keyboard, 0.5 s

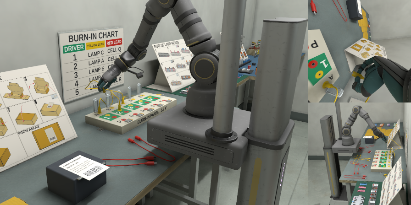R -208 348 1173, -50 82 30, -55 -3 -84, 1, tips 15 28 90, 18 47 92, 6 38 53. Base. Camera 499, 1 32 95, 100 -2 0

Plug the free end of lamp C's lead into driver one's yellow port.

> d6 f56 w10 i6 q11 j13 x1
